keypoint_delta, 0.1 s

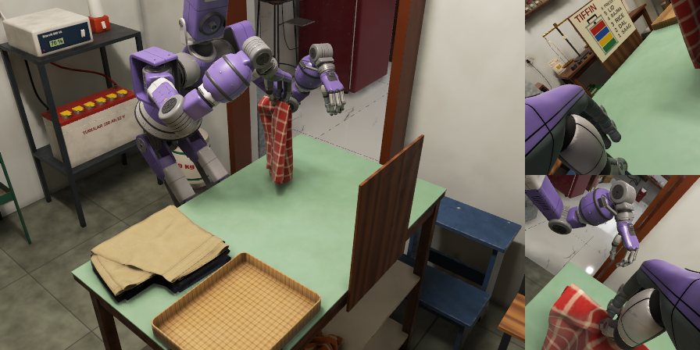R 33 671 1466, 0 100 0, 65 0 76, 0, tips 20 43 122, 20 58 126, 4 53 124, -12 49 122. L 238 814 1701, 6 98 -17, -32 18 93, 20, tips 15 -29 124, 21 -64 126, 4 -64 126, -12 -65 122. Base. Camera 1766, -1 54 84, 100 2 0

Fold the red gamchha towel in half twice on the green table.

R500500500t499525487i499477490m501493496r500500500 L500500500499501504501499496t500500500i500499500r500500500
